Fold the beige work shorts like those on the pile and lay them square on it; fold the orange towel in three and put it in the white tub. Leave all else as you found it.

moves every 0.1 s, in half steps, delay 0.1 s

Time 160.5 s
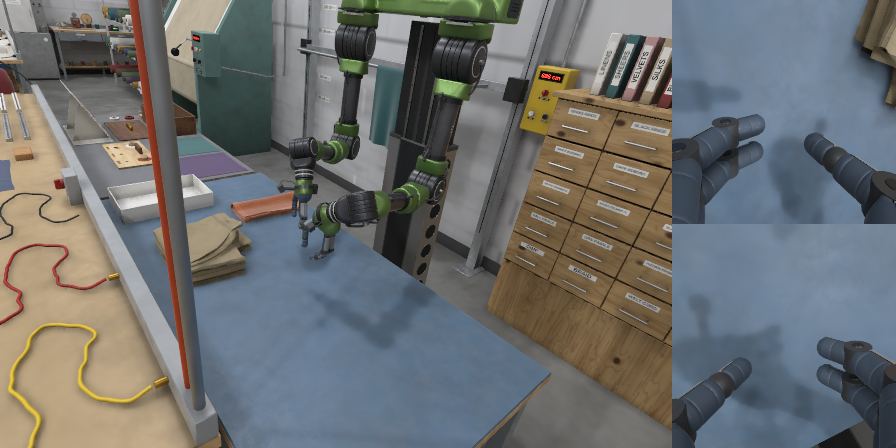C528 R484655544492599510478489597050t500466645i512533646m488533646e522615631 L498651492464593513432465565030t500524645i512477646m488477646e586614539

R411502539498542499500 L490486494504508507500
R412504543498542499500 L490486494502508508500
R413504547498544501500 L488486495502508508500
R415504551498542501500 L488484495502508508500
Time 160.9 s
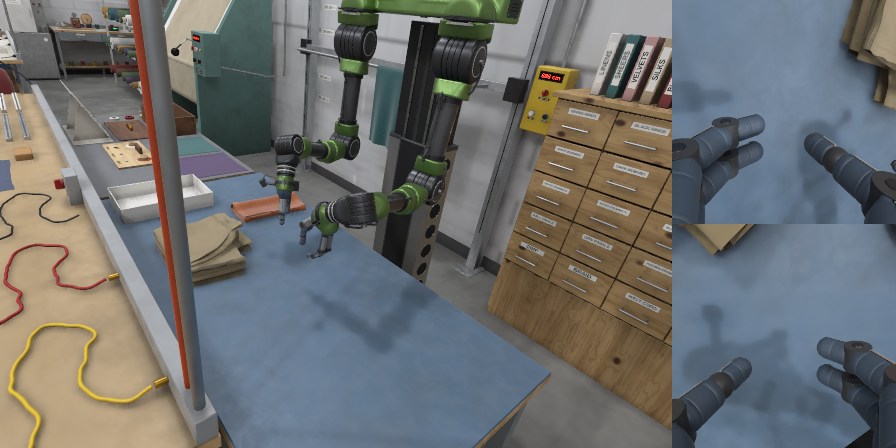C528 R469656550496599510501490600050t500466645i512533646m488533646e522615631 L496649491461591517437461567030t500524645i512477646m488477646e584614536

R416504555498542501500 L488484495502508508500
R418506556498542501500 L490484494502508508500
R421508559498542501500 L490484494502508508500
R426510562498540501500 L490482494502508508500
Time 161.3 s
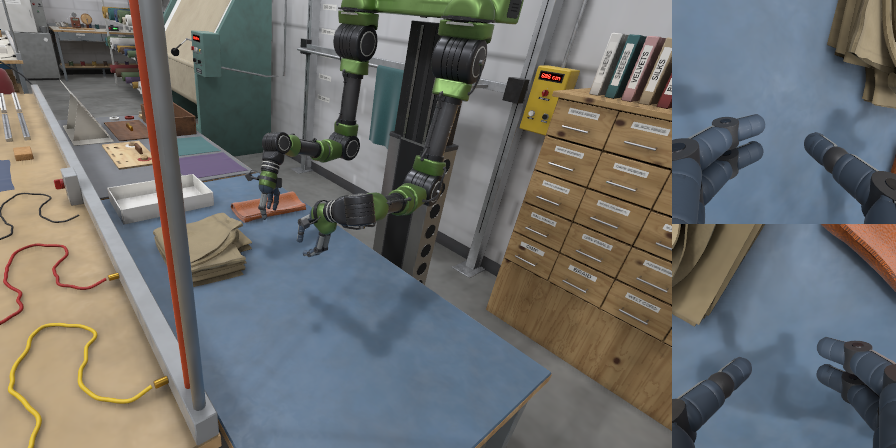C528 R456657558499600509525492596050t500466645i512533646m488533646e521615631 L494647490458589520442457569030t500524645i512477646m488477646e582613534

R430510563498540501500 L492482494502508508500
R433510564498538501500 L492484494502508508500
R435510566498538501500 L493484496502506508500
R440512567496536501500 L493482496502506508500
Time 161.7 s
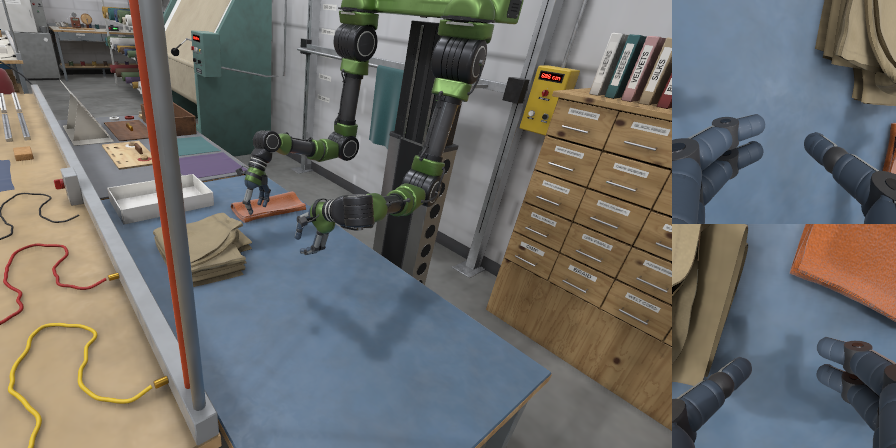C528 R444658568501600508546493589050t500466645i512533646m488533646e520615630 L492644489456587523447454571030t500524645i512477646m488477646e580613531

R444512566496536501500 L493484496502506508500
R449510564496534501500 L493484496502506508500
R451510563498532501500 L495486495502506508500
R457510562498530501500 L495484495500506508500
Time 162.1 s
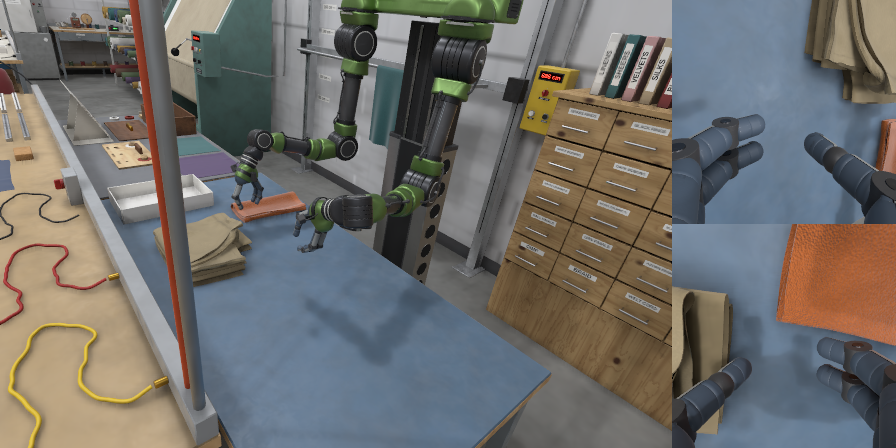C528 R435660578502600505562495578050t500466645i512533646m488533646e520615631 L491642488453584525451451572030t500524645i512477646m488477646e579612529

R459510561498528501500 L495484495500506508500
R464508558499526502500 L496486495500506506500
R468508555499526502500 L496488495502504506500
R473506551499524502500 L497488497501504504500
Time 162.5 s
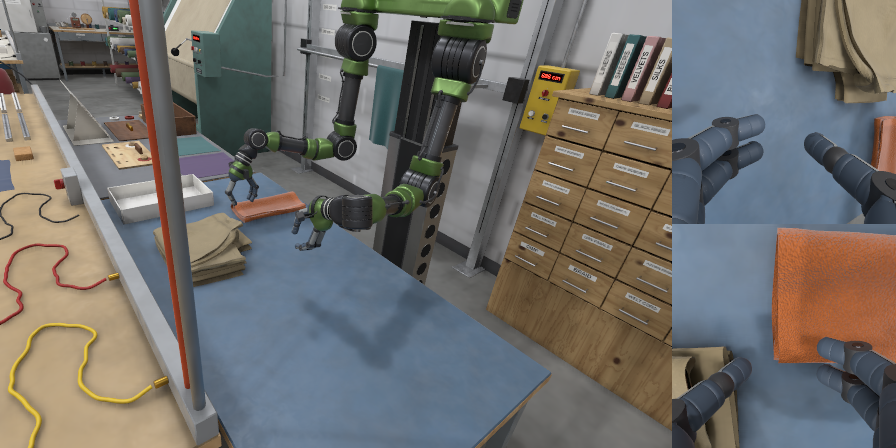C528 R428662588503600503574496567050t500466645i512533646m488533646e519615631 L490640487450582527455449574030t500524645i512477646m488477646e578612527

R476506546498520501500 L497490497501504504500
R484504531 L499492498
hold
hold
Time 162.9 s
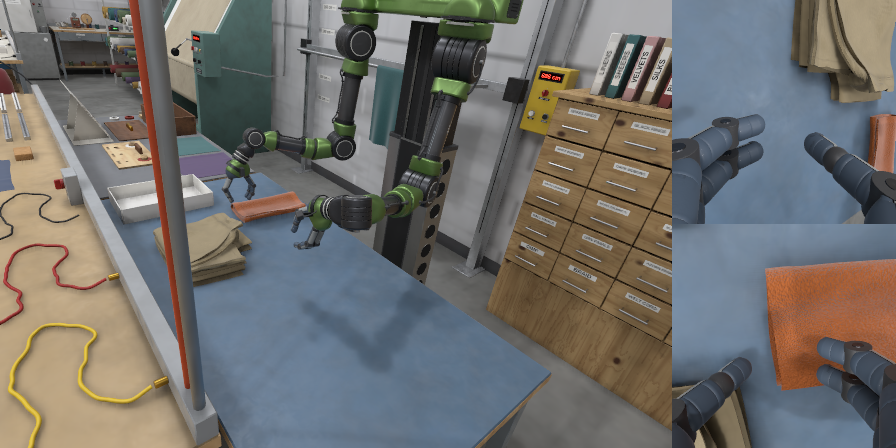C528 R424663594503600502580496559050t500466645i512533646m488533646e518615631 L489638486449581528458448574030t500524645i512477646m488477646e577611526

R501498504501502502500
hold
hold
R502498499500500500500
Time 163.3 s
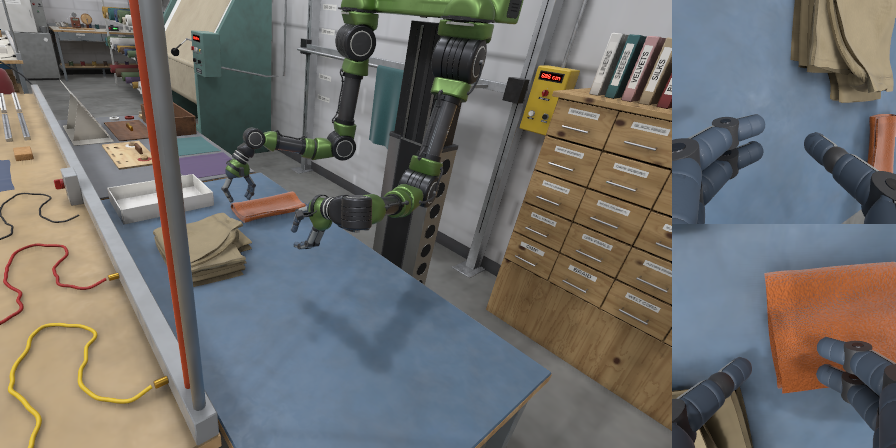C528 R424663595503600502581497559050t500466645i512533646m488533646e518615631 L489638486449581529458448574030t500524645i512477646m488477646e577611526

L497504505498498499500t500509500i500491500m500491500
L491512513497496497500t500517500i500482500m500482500
R501500502 L486522523494494493500t500524500i500475500m500475500
L483530530489494491500t500527500i500472500m500473500
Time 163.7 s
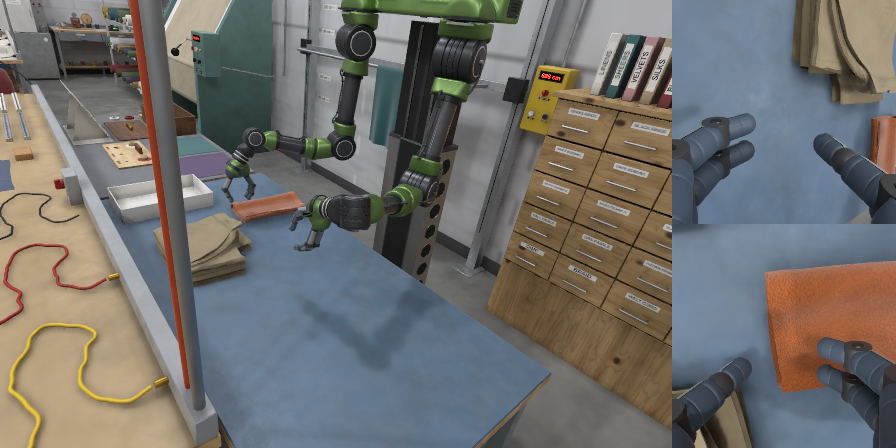C528 R424663594503600502581497559050t500466645i512533646m488533646e518615631 L488640487450582527456449574052t500535645i512466647m488466646e577611526

L481534534487492489500t500525500i500475500m500475500
L480538539484492488500
L480540539482490488500
L480542541480492489500
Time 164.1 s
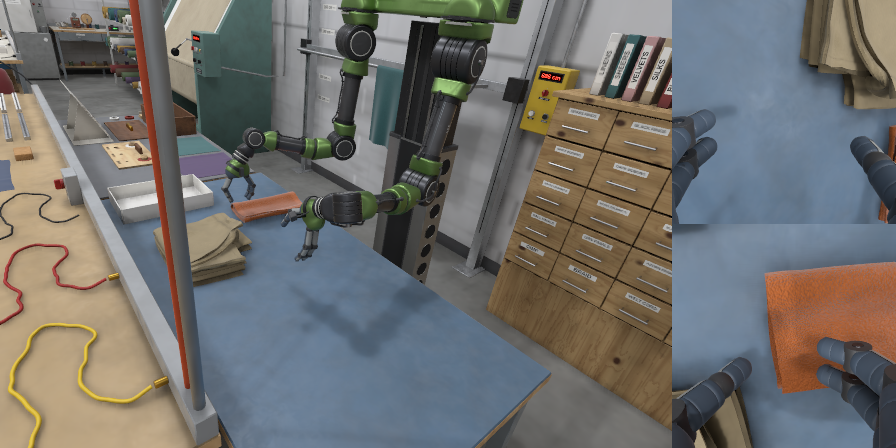C528 R424663595503600502581497559050t500466645i512533646m488533646e518615631 L485645492454587519450457576106t500562646i512439647m488439647e578612531

L481544543478492489500
L481544543475492490500
L481544543473492491500
L481542543471492492500
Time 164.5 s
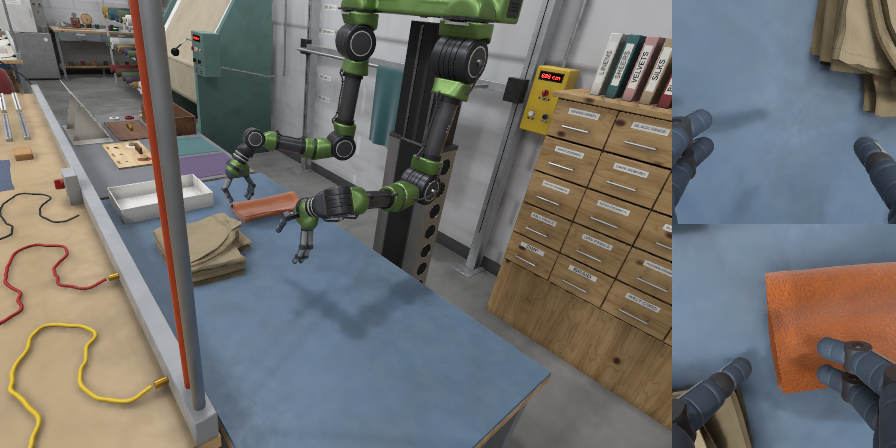C528 R424663595503600502581497559050t500466645i512533646m488533646e518615631 L481653498459591506444470578109t500564646i512438647m488438647e580613536

L483542542469494492500
L482538540465494495500
L482534538464496498500
L482530538461498501500
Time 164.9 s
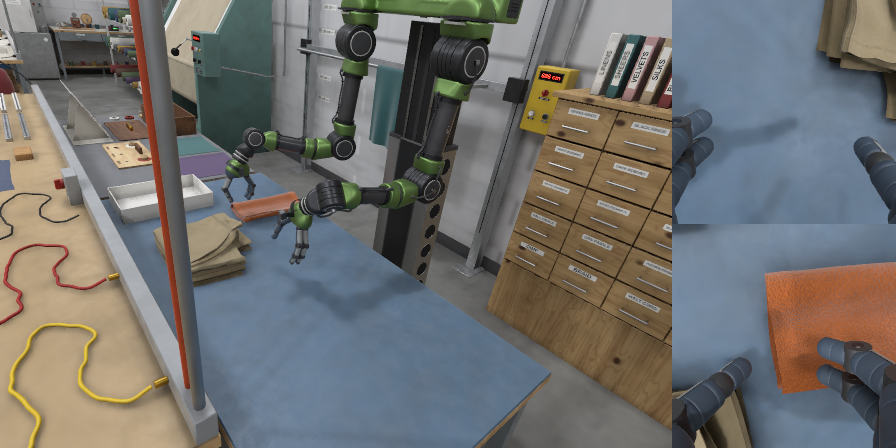C528 R424663595503600502581497559050t500466645i512533646m488533646e518615631 L478660504464592488440487579109t500564646i512438647m488438647e583614541

L479526537461500502500
L477522537460502505500
L475516536458504507500
L473512537459506509500
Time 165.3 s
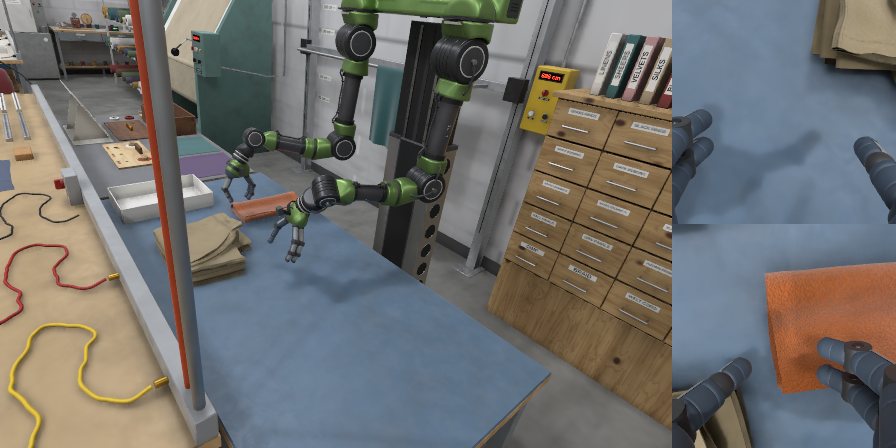C528 R424663595503600502581497559050t500466645i512533646m488533646e518615631 L474664510463587468440504580109t500564646i512438647m488438647e586615544

L473506539460510513500
L470502540461512515500
L470498540461512517500
L468494542463512517500
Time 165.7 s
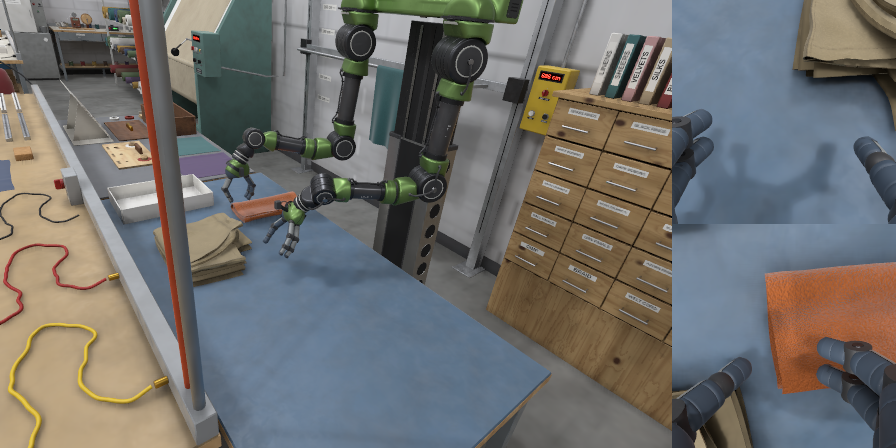C528 R424663595503600502581497559050t500466645i512533646m488533646e518615631 L469665515456575451443519580109t500564646i512438647m488438647e588615546

L469488544466514518500
L469486546466516520500
L470484548468518519500
L472482549470518521500
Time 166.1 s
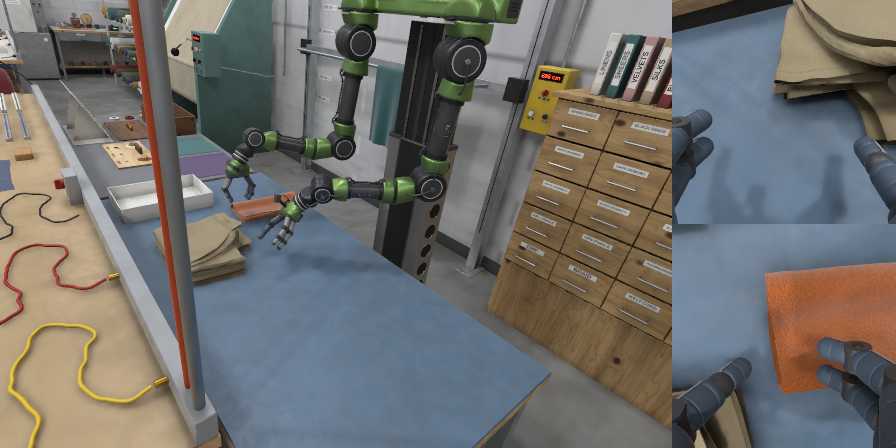C528 R424663595503600502581497559050t500466645i512533646m488533646e518615631 L463663522445560441447530580109t500564646i512438647m488438647e589615546

L475480551472518520500
L479480550474518520500
L482482547478516519500
L485482544481516516500
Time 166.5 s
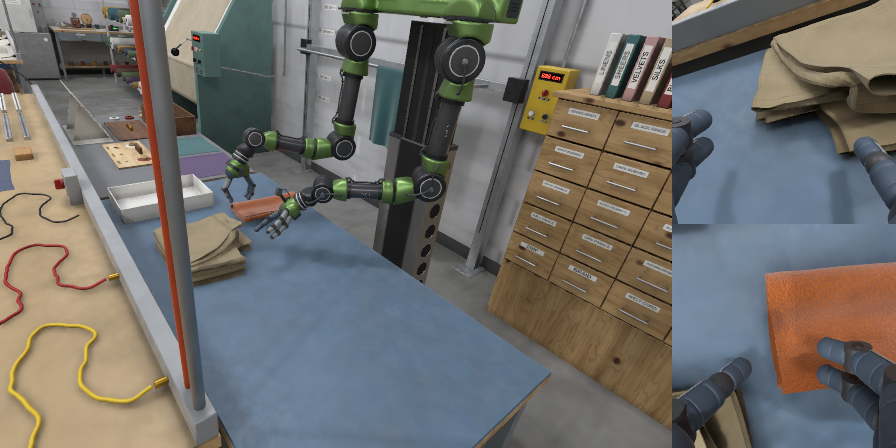C528 R424663595503600502581497559050t500466645i512533646m488533646e518615631 L458660530434544439451537579109t500564646i512438647m488438647e589615547

L487484535485512513500
L494490522490508509500
hold
hold
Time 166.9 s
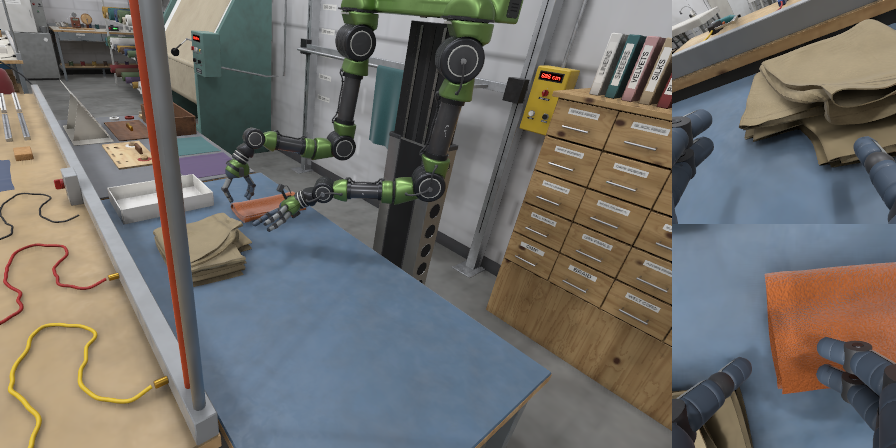C528 R424663595503600502581497559050t500466645i512533646m488533646e518615631 L456658535428534440454540579109t500564646i512438647m488438647e589615547

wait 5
L504498499
hold
hold
L502498499
hold
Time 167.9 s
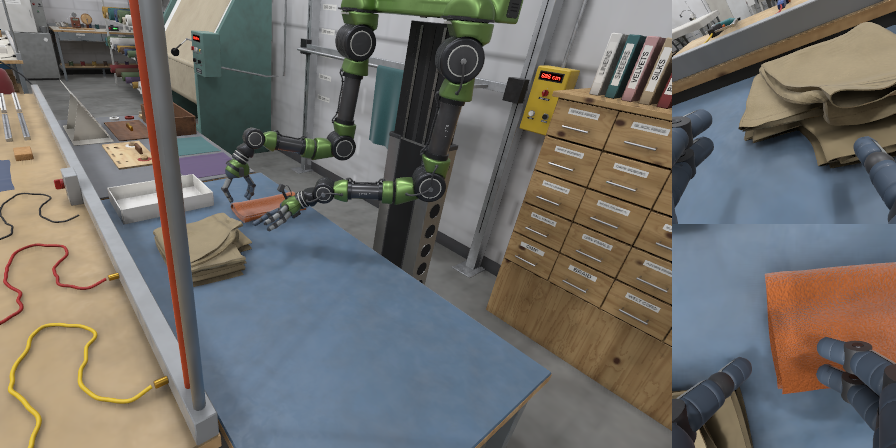C528 R424663595503600502581497559050t500466645i512533646m488533646e518615631 L456658535427534441454540579109t500564646i512438647m488438647e590615547

hold
L493480496
L485462490
L477450486
L475450484
L474458482
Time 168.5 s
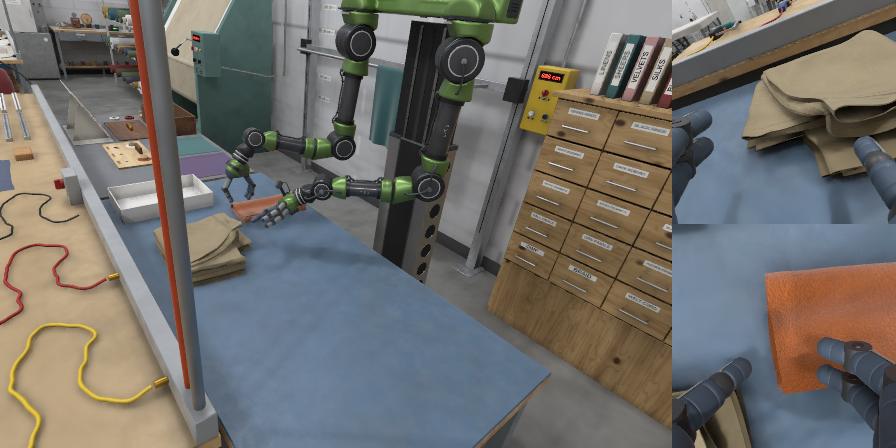C528 R424663595503600502581497559050t500466645i512533646m488533646e518615631 L454653534427534441454540579109t500564646i512438647m488438647e588615547

L474468482
L471480479
L468490476
L463496473
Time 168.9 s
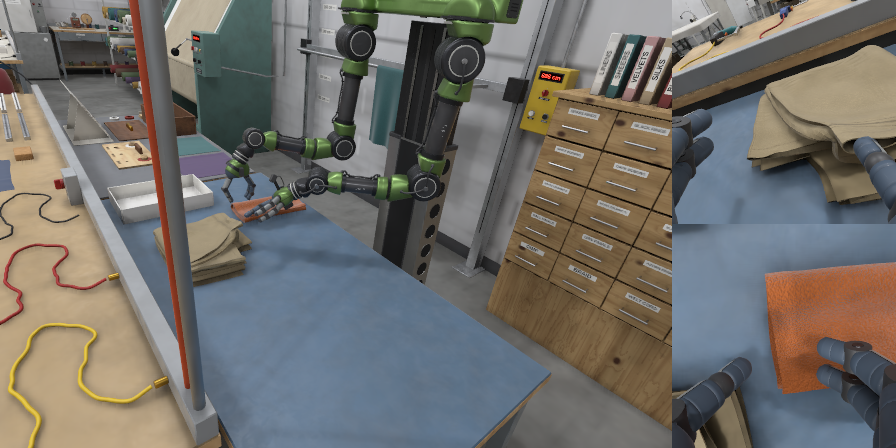C528 R424663595503600502581497559050t500466645i512533646m488533646e518615631 L450648531427534441454540579109t500564646i512438647m488438647e585615547

L463500471
L463502471
L466504474
L473504478
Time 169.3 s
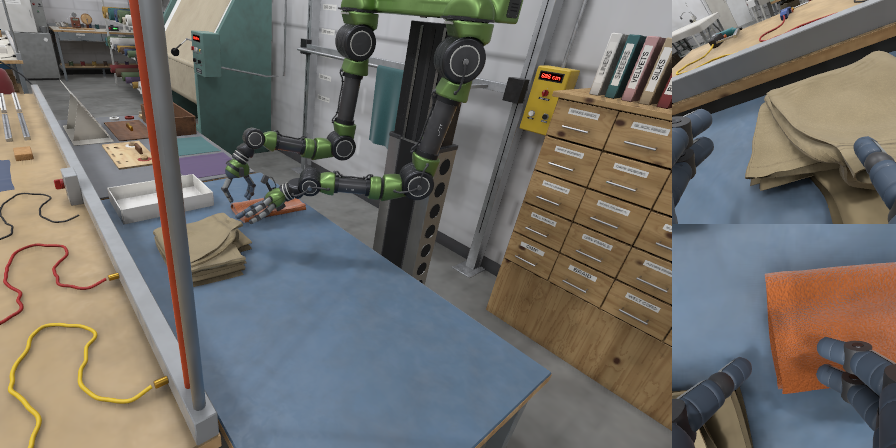C528 R424663595503600502581497559050t500466645i512533646m488533646e518615631 L443648526427534441454540579109t500564646i512438647m488438647e578614547

L481506484
L491508490
L496508495
L501512496
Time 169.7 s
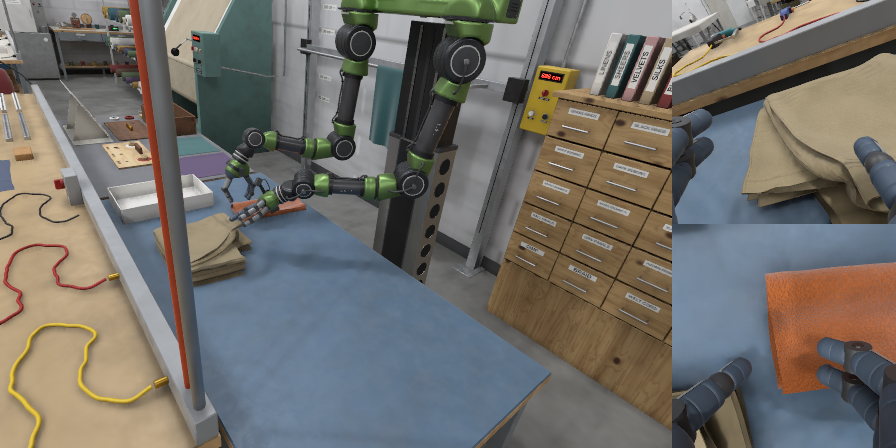C528 R424663595503600502581497559050t500466645i512533646m488533646e518615631 L439649523427534440454540579109t500564646i512438647m488438647e574613546

L503514497
L505518496
L505522496
L507528496
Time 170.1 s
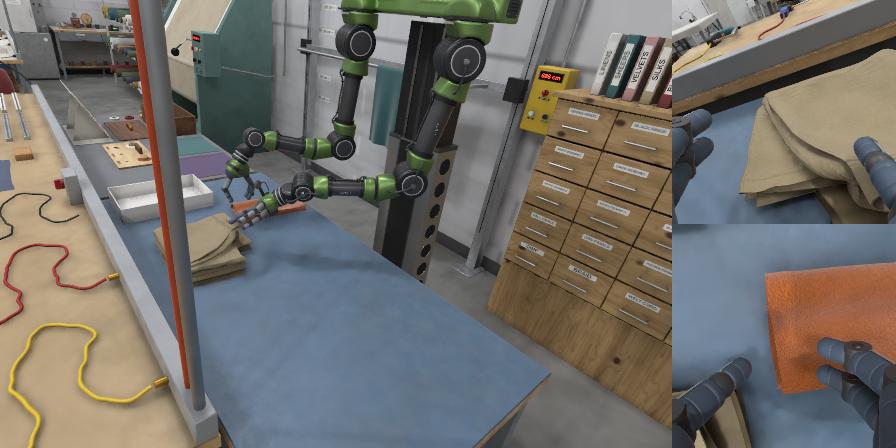C528 R424663595503600502581497559050t500466645i512533646m488533646e518615631 L439651523427534440454540579109t500564646i512438647m488438647e574613546

L507530496
L507532494
L507534494
L507536494
